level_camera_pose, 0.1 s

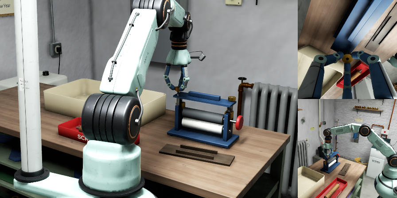R 114 439 1550, 0 100 -1, -47 0 -88, 23, tips 0 -19 146, 17 10 146, -17 10 146. Base. Camera 638, 0 30 95, 100 0 0
R529610637500600499453500412023t500500500i500500500m500500500 B500500500

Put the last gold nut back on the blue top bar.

R529611637500600499453500412009t500512494i485491492m516491491
